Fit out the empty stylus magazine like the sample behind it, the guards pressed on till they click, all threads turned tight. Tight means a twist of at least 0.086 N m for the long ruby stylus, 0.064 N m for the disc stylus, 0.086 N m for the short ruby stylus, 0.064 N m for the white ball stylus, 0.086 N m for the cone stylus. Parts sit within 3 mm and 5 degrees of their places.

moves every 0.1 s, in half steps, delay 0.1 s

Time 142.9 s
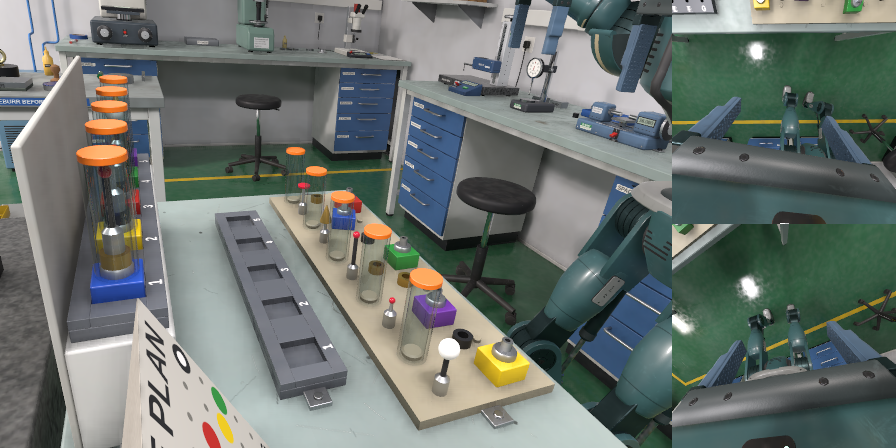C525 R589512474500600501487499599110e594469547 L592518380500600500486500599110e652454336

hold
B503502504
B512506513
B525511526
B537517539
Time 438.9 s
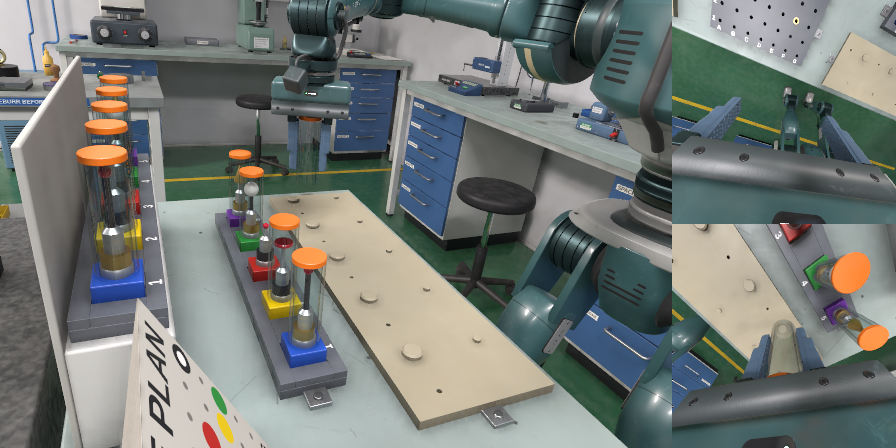C525 R493558422501600502400501500034e522492488 L585518314500600500449500586110e657454297

R470478412
R469484410
R470502412
R471518416499498501500
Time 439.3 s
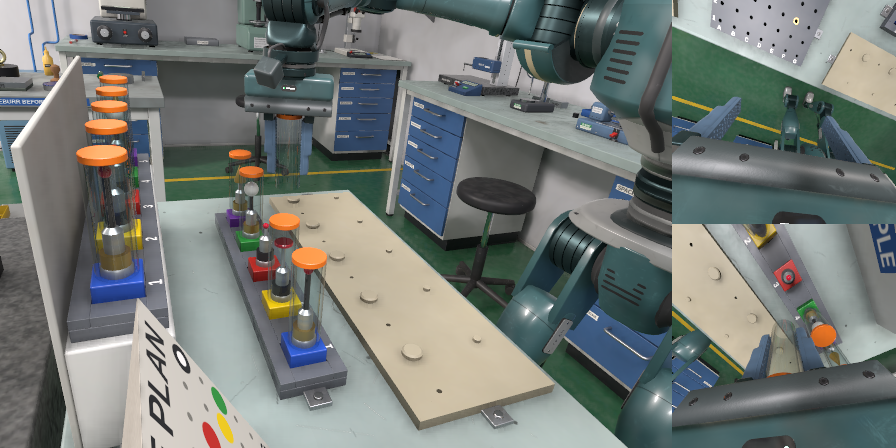C525 R487555403502600502400502499034e517491469 L585518314500600500449500586110e657454297

R477522430
R482520450
R490512473
hold
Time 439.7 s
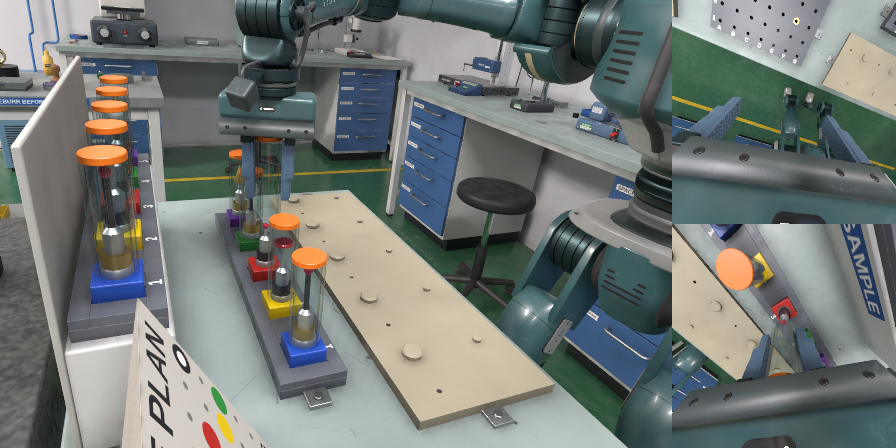C525 R483559392501600501400501498034e516494457 L585518314500600500449500586110e657454297

hold
hold
hold
R500522500
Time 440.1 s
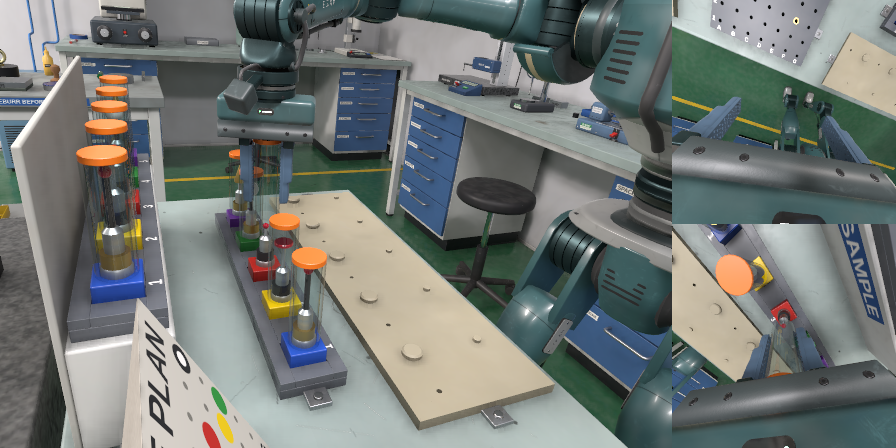C525 R483559391501600501400501498034e516494457 L585518314500600500449500586110e657454297

R500546500
R500566500
R500570500
R501558501
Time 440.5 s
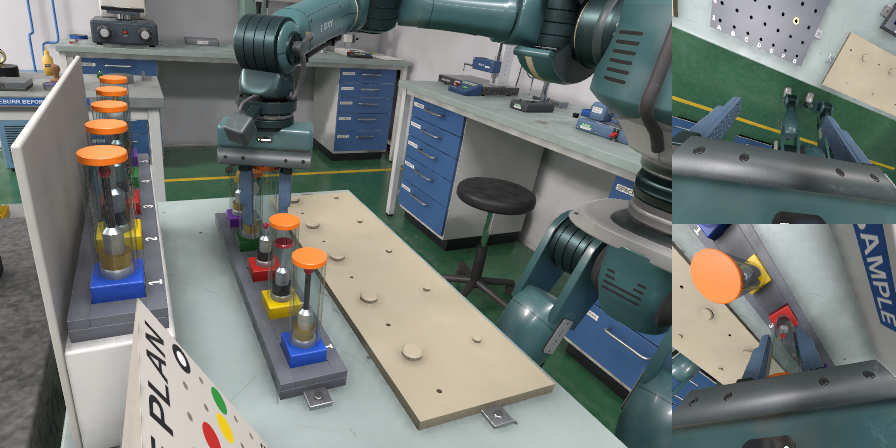C525 R483571391501600501400501498034e515500455 L585518314500600500449500586110e657454297

R499536501
R499516501
hold
hold
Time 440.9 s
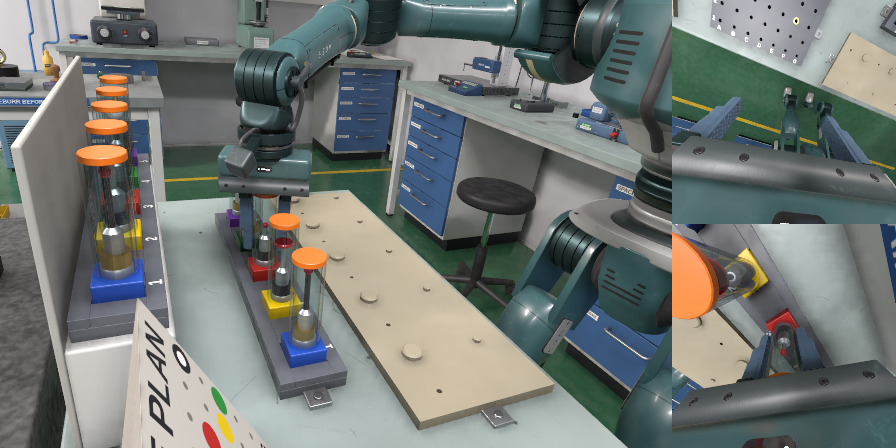C525 R483576392501600501400501498034e516502455 L585518314500600500449500586110e657454297

R500498500
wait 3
R499498499
hold
hold
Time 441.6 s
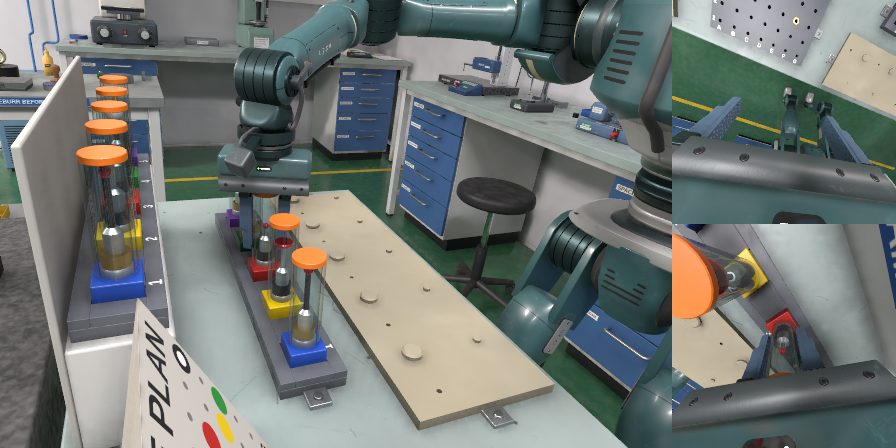C525 R483576391501600501400501498034e516502455 L585518314500600500449500586110e657454297

hold
R500510500
R500518500
R501524501
R501534501
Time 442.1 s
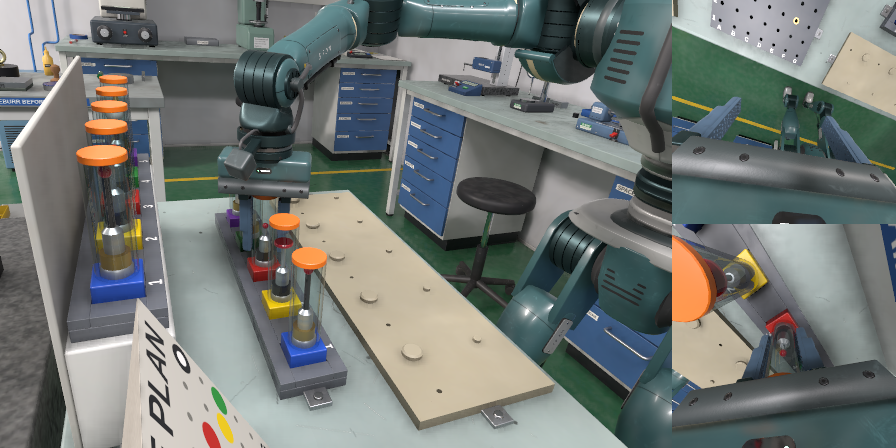C525 R483577391500600501400501498034e516503454 L585517314500600500449500586110e657454297

R501542501
R500544503500500497507
R500544503501500499506
hold
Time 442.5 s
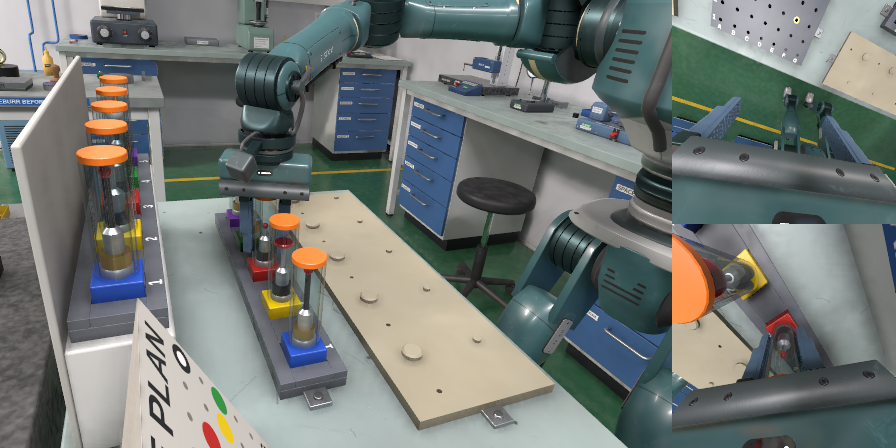C525 R483577391500600501400500498034e516503454 L586517314500600500449500586110e657454297

hold
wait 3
R500528503
R500512503
R501498501
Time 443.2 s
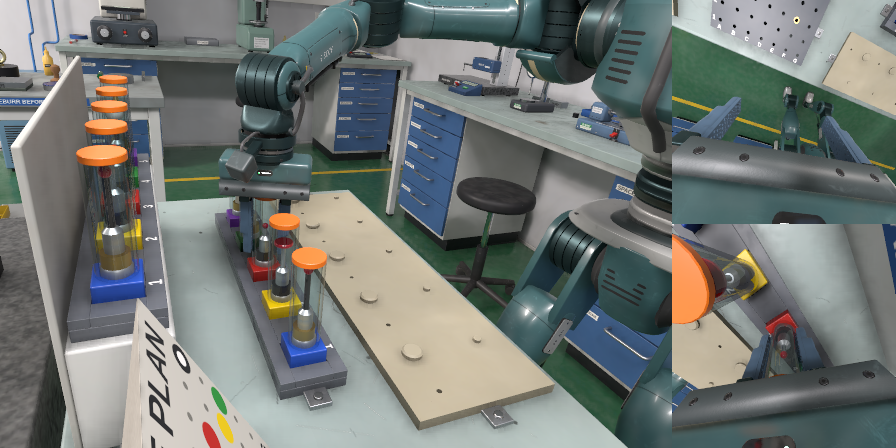C525 R483577391500600501400500498034e516503455 L585518314500600500449500586110e657454297

R501488501
R500486500
hold
R500496500
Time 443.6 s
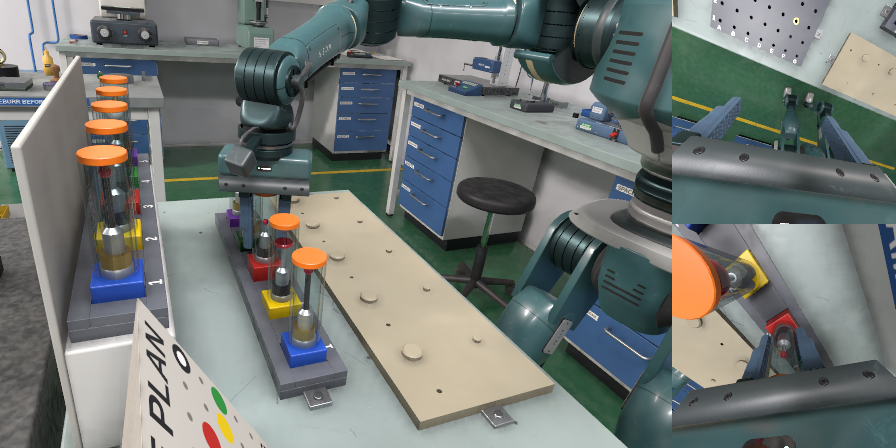C525 R483576391501600501400501498034e516502455 L585517314500600500449500586110e657454297

hold
hold
R499504501
R499510501
R500510500
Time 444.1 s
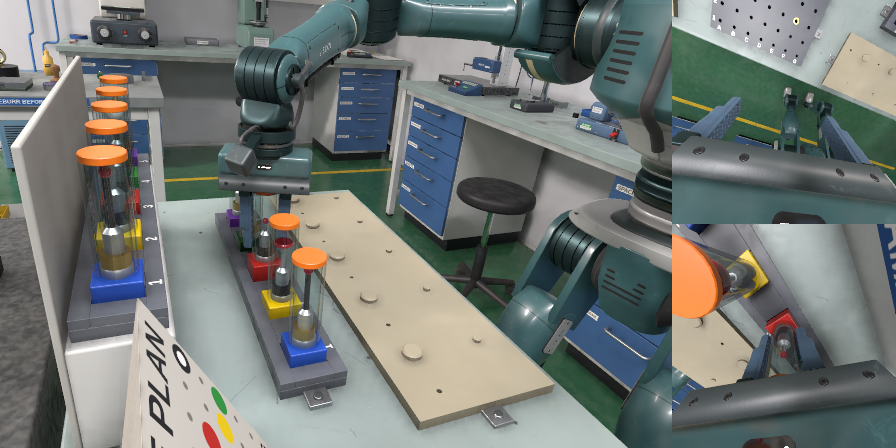C525 R483576391501600501400501498034e516502455 L585517314500600500449500586110e657454297

R501504501500500500513
hold
R500500500
hold
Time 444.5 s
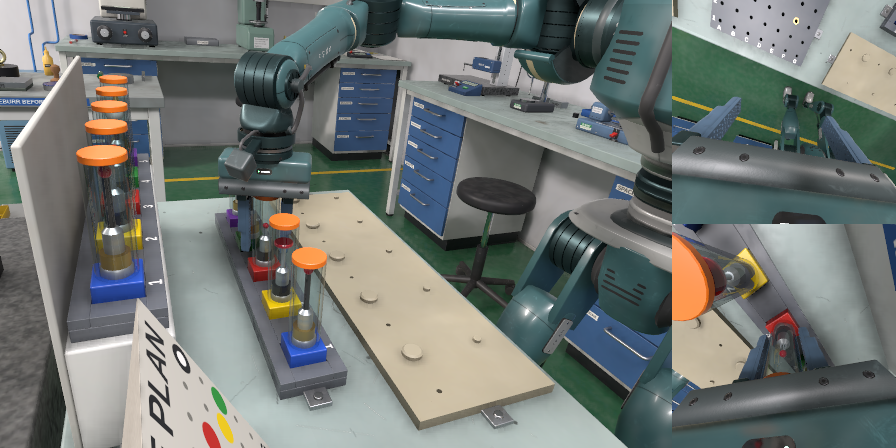C525 R483577392501600501400501498047e516503455 L585517314500600500449500586110e657454297

R500502500
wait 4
R500502500
hold
hold
hold
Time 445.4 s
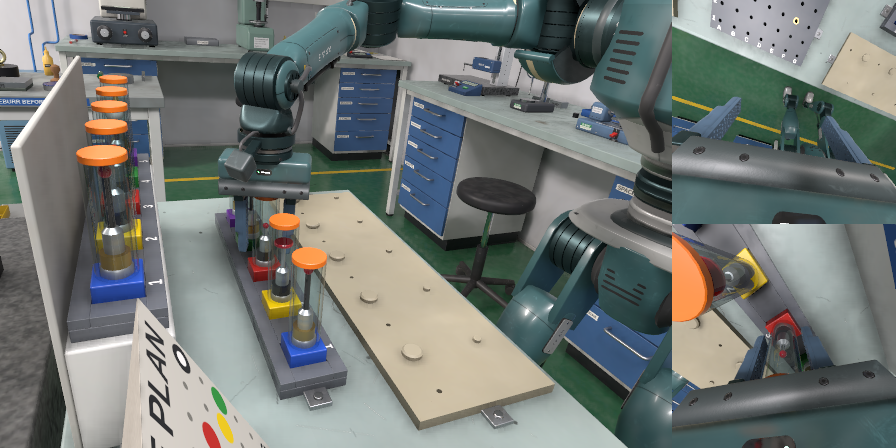C525 R483577392501600501400501498047e516503455 L585518314500600500449500586110e657454297

R500478500
R500454500
R500430500e500458506
R500416500
